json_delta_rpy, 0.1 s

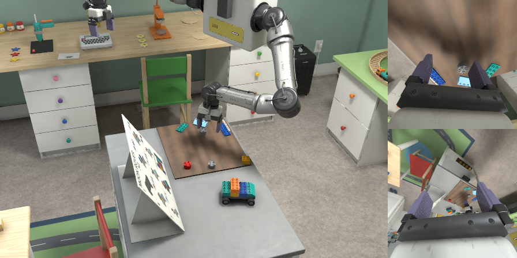R 526 -347 437, 6 10 -99, -97 -22 -8, 94. L 368 166 91, 11 5 -99, 41 -91 0, 77. Base. Camera 1530 1174 1206, -58 -55 -59, -69 72 1

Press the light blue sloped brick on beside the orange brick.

{"left": {"position": {"x": -12.2, "y": -19.7, "z": -2.2}, "rotation": {"roll": -0.5, "pitch": 1.1, "yaw": -1.1}}}
